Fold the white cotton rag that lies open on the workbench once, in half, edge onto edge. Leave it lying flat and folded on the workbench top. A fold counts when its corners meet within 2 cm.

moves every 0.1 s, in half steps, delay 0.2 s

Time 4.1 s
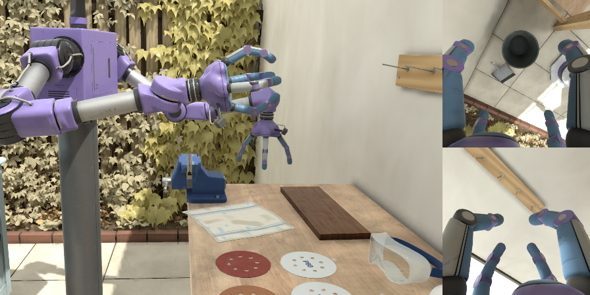C512 R530512528597478505494499600073t500454679i547500679m500547679r453500679 L554613710500600500487500401195t500610679i610500679m500390679r390500679

R500480579472482483500
R503484543480494487500
R511486494492512489500
R515486456503524492500
R513486441507528493500
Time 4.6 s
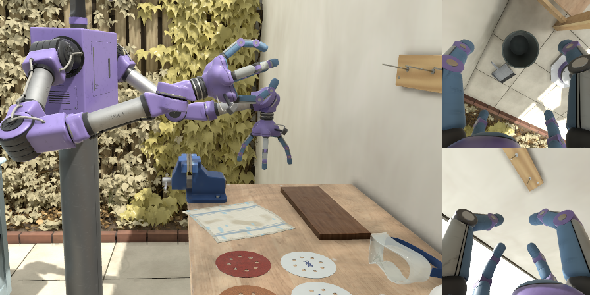C512 R530506541593467516489519598073t500454679i547500679m500547679r453500679 L554613710500600500487500401195t500610679i610500679m500390679r390500679

R512488439511530494500
R512502425529532496500
R510524408551532500500
R509548404560532505500
R506566410561532510500
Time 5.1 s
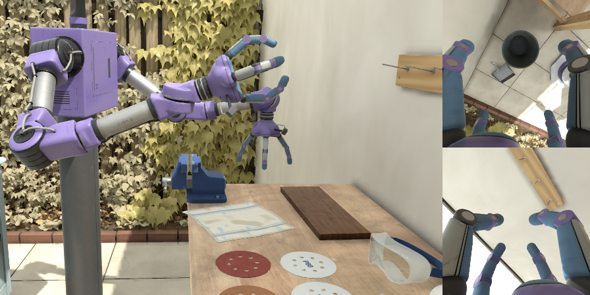C512 R534506522592464484516498599073t500454679i547500679m500547679r453500679 L554613710500600500487500401195t500610679i610500679m500390679r390500679

R504586422562530516500
R501600431561528522500
R499612445559524525500
R494618461556522529500
R488620474553520535500
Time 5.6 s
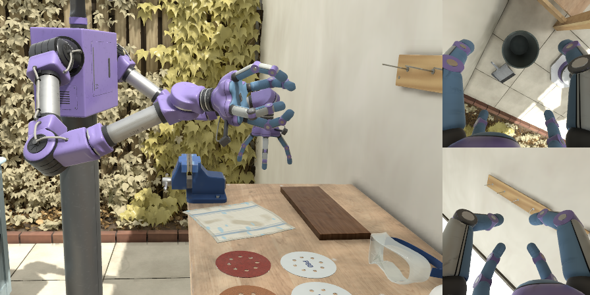C512 R535529501587497451543454578073t500454679i547500679m500547679r453500679 L554613710500600500487500401195t500610679i610500679m500390679r390500679

R482616487551516538500
R474610498546514540500
R468604507544510541500
R463596518542506541500
R459586528540502541500
